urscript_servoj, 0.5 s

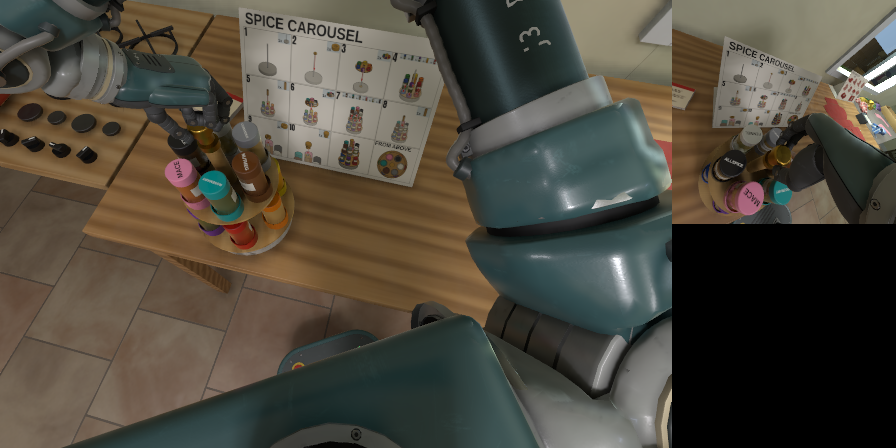R joints 115 -1 -108 94 -80 105 -24, 458 77 297, 1 1 -100, 37 -93 -1, 25, tips 13 27 124, 24 67 125, 6 67 124, -10 41 57, -22 41 52. Torso joints 725. Base. Head -17 66. Camera 109 -18 643, 39 -12 -91, -30 -95 0
servoj([2.0148, -0.0204, -1.8818, 1.6427, -1.3941, 1.8312, -0.4130])
rq_move(187)
set_thumb([0.013, 0.027, 0.124])
set_index([0.024, 0.067, 0.125])
set_middle([0.006, 0.067, 0.124])
set_ring([-0.010, 0.041, 0.057])
set_little([-0.022, 0.041, 0.052])
set_torso([0.725])
set_base([0.000, 0.000, 0.0000])
set_head([-0.3018, 1.1490])

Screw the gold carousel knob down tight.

servoj([1.8736, -0.0658, -1.8376, 1.2841, -1.0582, 2.0150, 0.2284])
rq_move(227)
set_thumb([0.019, 0.044, 0.119])
set_index([0.023, 0.059, 0.123])
set_middle([0.006, 0.059, 0.122])
set_ring([-0.010, 0.044, 0.055])
set_little([-0.021, 0.041, 0.051])
set_base([0.000, 0.000, 0.0001])
set_head([-0.2991, 1.1491])
